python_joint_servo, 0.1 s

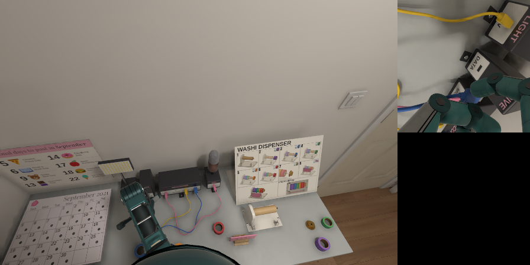R joints -24 11 87 3 -104 27, 477 142 91, 53 -3 -84, 84 -4 54, 26, tips 0 30 106, 15 9 137, -14 8 135. Torso joints 818. Base. Camera 109 -14 913, 67 -12 -74, -18 -98 0
arm.servo_j([-0.414, 0.192, 1.510, 0.057, -1.823, 0.474])
arm.gripper.move(0.026)
arm.move_thumb(0.000, 0.030, 0.106)
arm.move_index(0.015, 0.009, 0.137)
arm.move_middle(-0.014, 0.008, 0.135)
torso.move(0.818)
base.move(0.000, 0.000, 0.000)

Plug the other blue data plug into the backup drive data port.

arm.servo_j([-0.408, 0.216, 1.474, 0.055, -1.815, 0.441])
arm.gripper.move(0.011)
arm.move_index(0.000, 0.000, 0.124)
arm.move_middle(-0.002, 0.001, 0.126)
